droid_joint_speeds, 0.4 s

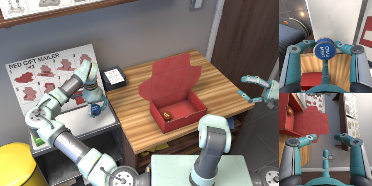R joints 95 83 -91 111 -14 42 118, 478 -256 277, 43 90 0, 48 -23 85, 56, tips 0 -36 146, 31 18 146, -32 19 146. L joints 105 60 -97 94 -122 117 44, 495 388 96, 0 0 -100, 65 76 0, 52, tips 0 35 147, 32 -19 146, -26 -16 146. Torso joints 287. Base. Camera -313 160 981, 72 2 -69, 1 -100 -1

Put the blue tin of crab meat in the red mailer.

[0.00, 0.00, 0.00, 0.00, 0.00, 0.00, 0.00, 0.61, 0.000, 0.000, 0.000, 0.000, 0.000, 0.000, 0.000, 0.000, 0.000, -0.01, -0.23, 0.18, 0.46, 0.08, 0.07, 0.45, 0.74, 0.000, 0.000, 0.000, 0.000, 0.000, 0.000, 0.000, 0.000, 0.000, 0.000, 0.000, 0.000, 0.000]
